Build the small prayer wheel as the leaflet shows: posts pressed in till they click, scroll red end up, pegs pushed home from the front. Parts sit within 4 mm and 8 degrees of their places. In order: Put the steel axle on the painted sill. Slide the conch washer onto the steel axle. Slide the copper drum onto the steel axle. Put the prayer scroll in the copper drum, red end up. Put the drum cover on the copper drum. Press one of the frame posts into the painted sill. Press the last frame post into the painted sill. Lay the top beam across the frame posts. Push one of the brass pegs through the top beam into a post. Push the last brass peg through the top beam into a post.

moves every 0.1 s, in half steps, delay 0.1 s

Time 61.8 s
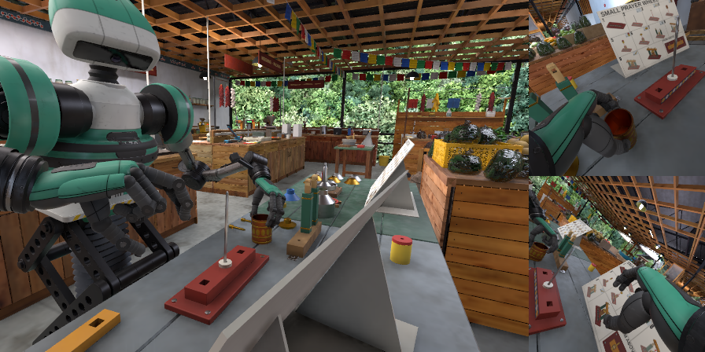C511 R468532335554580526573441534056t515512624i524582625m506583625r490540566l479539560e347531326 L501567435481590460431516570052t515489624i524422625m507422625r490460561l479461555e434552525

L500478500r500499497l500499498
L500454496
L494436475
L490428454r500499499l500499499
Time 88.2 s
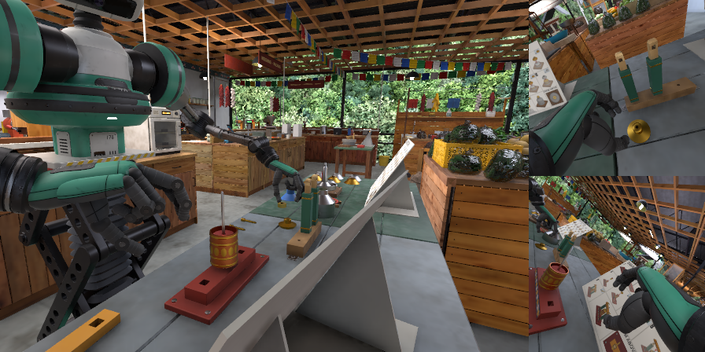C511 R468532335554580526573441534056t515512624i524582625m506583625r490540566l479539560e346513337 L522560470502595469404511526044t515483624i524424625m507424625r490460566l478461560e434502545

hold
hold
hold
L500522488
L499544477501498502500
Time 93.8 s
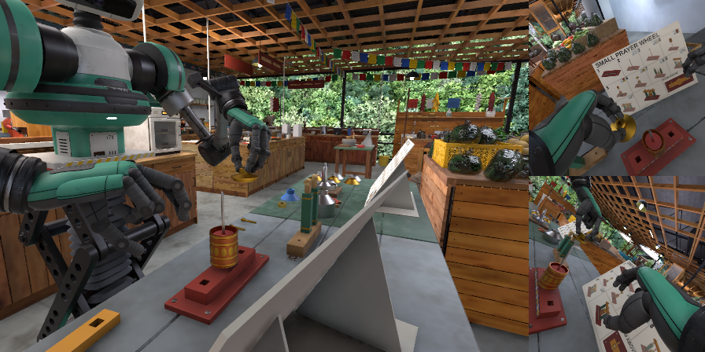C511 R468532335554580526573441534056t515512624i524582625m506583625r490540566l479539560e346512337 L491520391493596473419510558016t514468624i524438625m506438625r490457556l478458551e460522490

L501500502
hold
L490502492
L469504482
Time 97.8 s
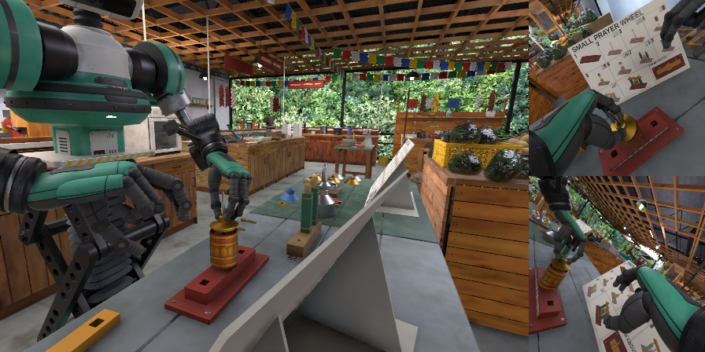C511 R468532335554580526573441534056t515512624i524582625m506583625r490540566l479539560e346512337 L481544384494596474419511558016t515469624i524438625m506438625r490457556l478458551e451527492

L498506497
L498508497
L499508498
L500508500
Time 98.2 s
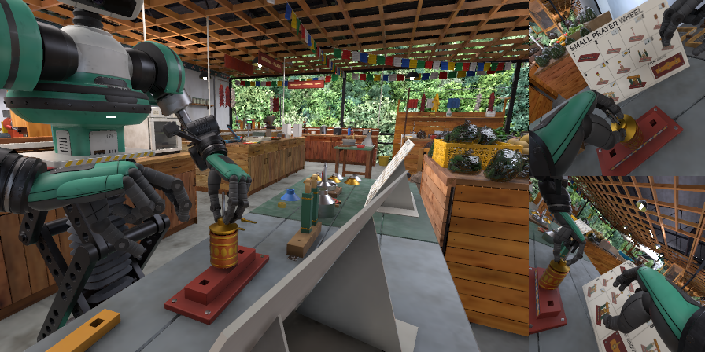C511 R468532335554580526573441534056t515512624i524582625m506583625r490540566l479539560e346512337 L481546384494597475419510558016t515469624i524438625m506438625r490457556l478458551e450527491

L500508500
L500508500
L500508500
L500500500t500490497i499506498
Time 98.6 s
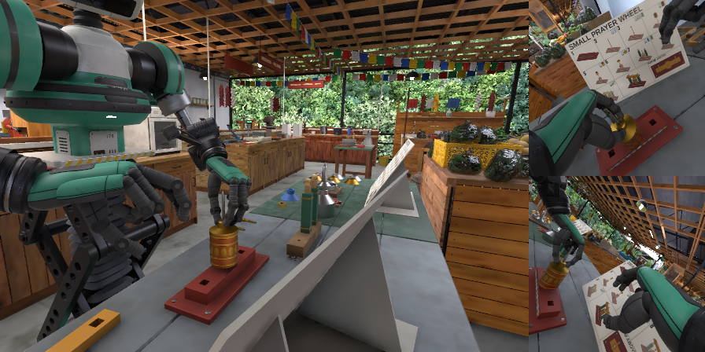C511 R468532335554580526573441534056t515512624i524582625m506583625r490540566l479539560e346512337 L481547384494596475419510558016t515469624i524438625m506438625r490457556l478458551e450527492

Lt500489497i499507498m500505498
hold
hold
Li498507498
hold
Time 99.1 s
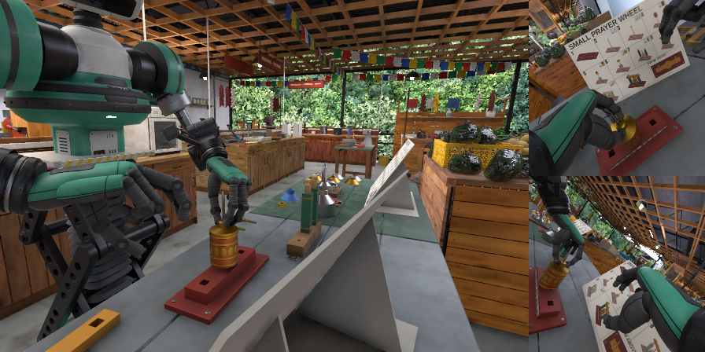C511 R468532335554580526573441534056t515512624i524582625m506583625r490540566l479539560e346512337 L481547384494597475419510558016t515469624i524438625m506438625r490457556l478458551e450527492

Lt500490497i498506498
Lt500495499i500503499m500502499
Lt501500500i501500500m500499500
Lt500501500i501499500
Lt500502500i500498500m500498500
Lt500502500i500498500m500498500
Lt500504500i500496500m500496500
Lt500509500i500491500m500491500r500500503l500500503
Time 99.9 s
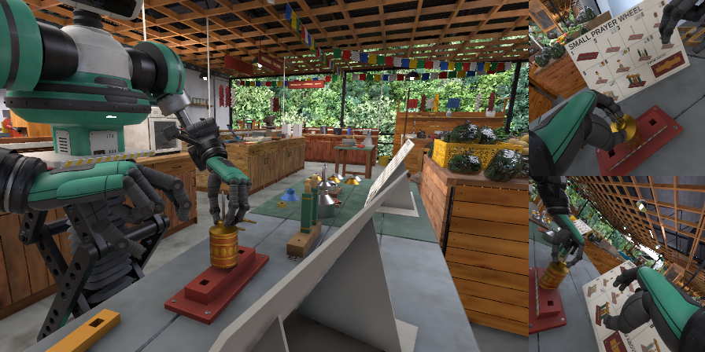C511 R468532335554580526573441534056t515512624i524582625m506583625r490540566l479539560e346512337 L481547384494597475419510558022t515472624i524435625m506435625r490457556l478458551e450527492

Lt500510500i499490500m500490500r500501504l500501503
Lr500502507l501502506
Lr500501504l500501503
Lm500498500r499499503l500500503
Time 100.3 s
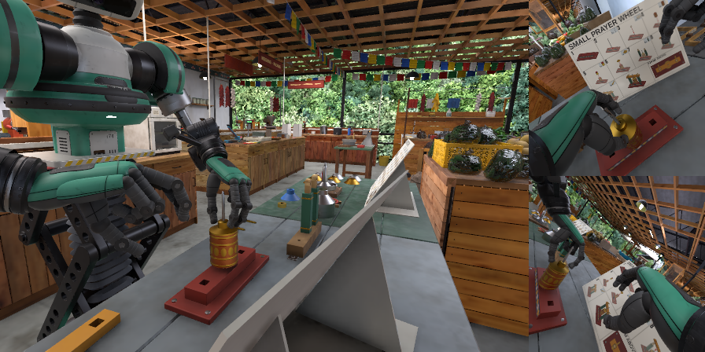C511 R468532335554580526573441534056t515512624i524582625m506583625r490540566l479539560e346512337 L481547384494597475419510558042t514482624i523425625m506425625r490459562l479460556e450527492

Li500499500r500500502l500500502
Lr500500502
hold
Lr500501501l500500501
Lr500501501
Lr500501501l501501501
L501490502t501502500i500498500m500498500
L503464508
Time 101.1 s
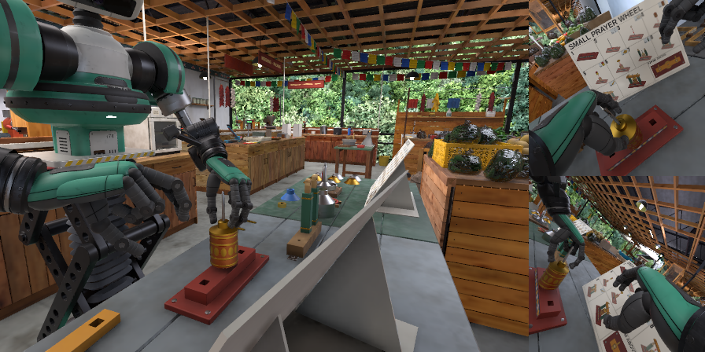C511 R468532335554580526573441534056t515512624i524582625m506583625r490540566l479539560e346512337 L481547384494597475419510558044t514483624i523424625m506424625r490460565l478460559e450527492

L510442520
L526434538501498502500t500501500
L544444555499496503500
L560460573499496503500
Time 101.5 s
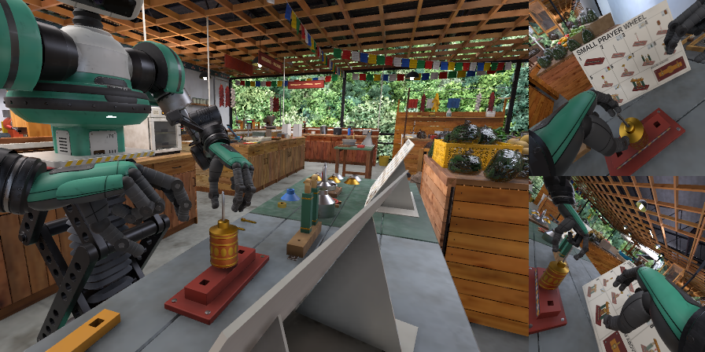C511 R468532335554580526573441534056t515512624i524582625m506583625r490540566l479539560e346512337 L483538387494597475419510558048t515484624i523422625m506422625r490460566l479461560e453526493

L571476583499494503500
L576482587500494504500
L575484585500494504500
L575484585499494503500
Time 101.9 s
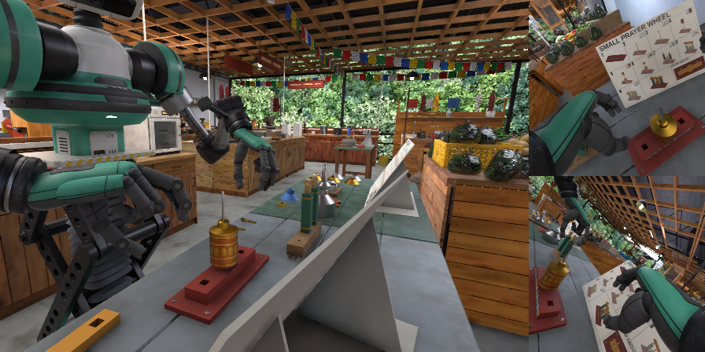C511 R468532335554580526573441534056t515512624i524582625m506583625r490540566l479539560e346512337 L496532403493596474417508555048t515484624i523422625m506422625r490460566l479461560e456521504

L575484585499494503500
L575482585499494503500
L576484587499494503500
L576484587499492503500
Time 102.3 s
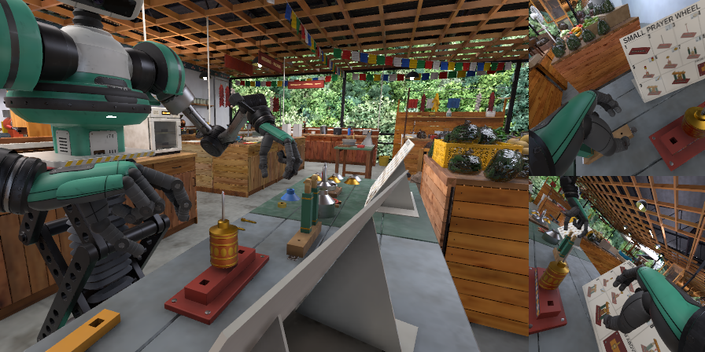C511 R468532335554580526573441534056t515512624i524582625m506583625r490540566l479539560e346512337 L511529420491596473414507551048t515484624i523422625m506422625r490460566l479461560e457516516

L576488587499492503500
L575496585498494504500
L575504585499494503500
L572512584499494503500
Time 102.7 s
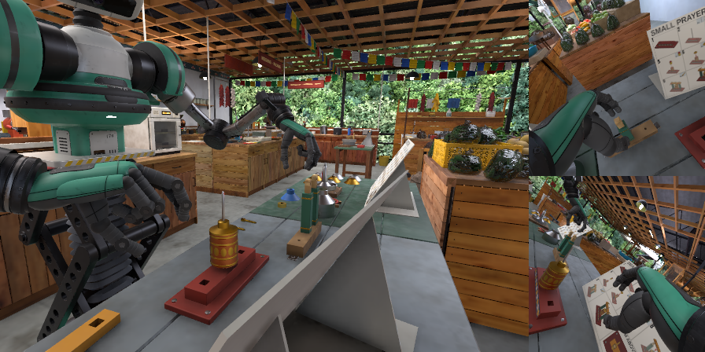C511 R468532335554580526573441534056t515512624i524582625m506583625r490540566l479539560e346512337 L526527437490595472412505547048t515484624i523422625m506422625r490460566l479461560e457510524

L568516578499494503500
L555518565499494503500
L541512545
L519506523
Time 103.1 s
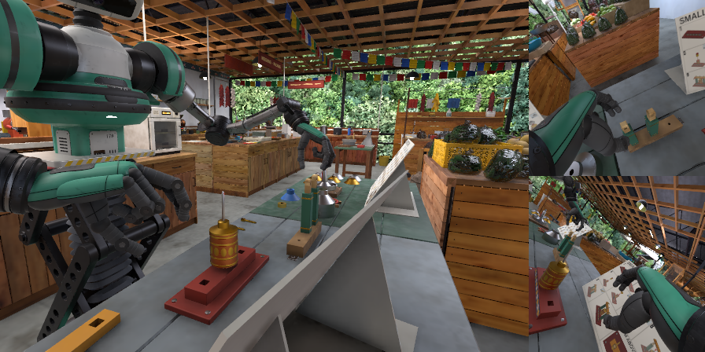C511 R468532335554580526573441534056t515512624i524582625m506583625r490540566l479539560e346512337 L540530453489595471410503544048t515484624i523422625m506422625r490460566l479461560e458507527

hold
hold
hold
L497520492
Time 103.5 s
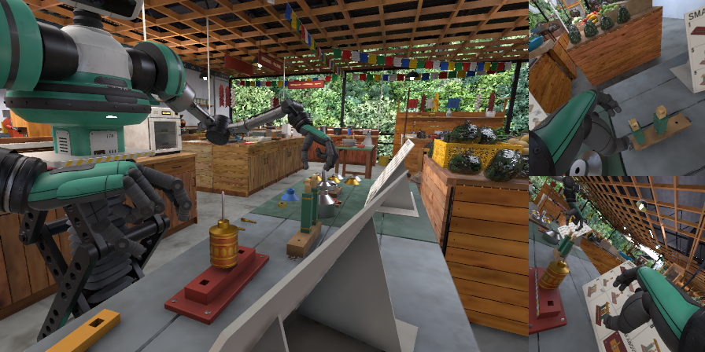C511 R468532335554580526573441534056t515512624i524582625m506583625r490540566l479539560e346512337 L542530456490595471410503543048t515484624i523422625m506422625r490460566l479461560e458506527

L496542486
L494554483
L494550483
L494548483
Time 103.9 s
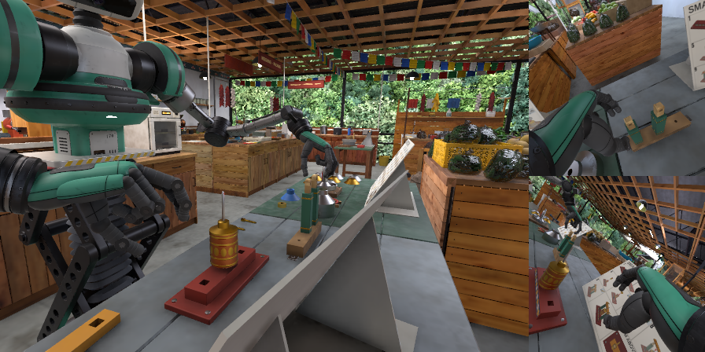C511 R468532335554580526573441534056t515512624i524582625m506583625r490540566l479539560e346512337 L541537454489595471410503543048t515484624i523422625m506422625r490460566l479461560e457509526

L491544482
L493536485
L494528490
L497516495
